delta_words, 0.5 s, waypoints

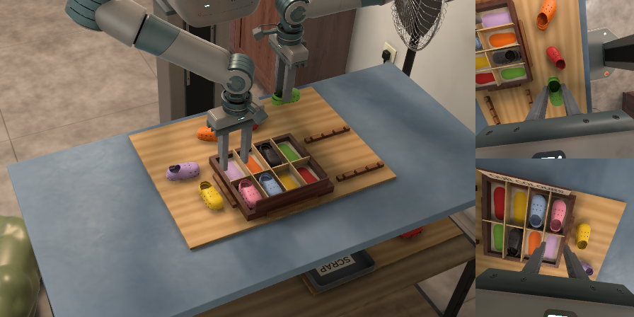R 31 1041 1127, 0 100 0, -87 0 -49, 46. L 161 1006 1370, 0 100 1, -42 -1 91, 33. Base. Camera 1118, 3 68 74, 100 -4 0

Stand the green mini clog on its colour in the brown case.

R left 64 down 12 near 56 ccw 2 L right 10 near 80 tipnear 1 cw 54 close 4 B500500500
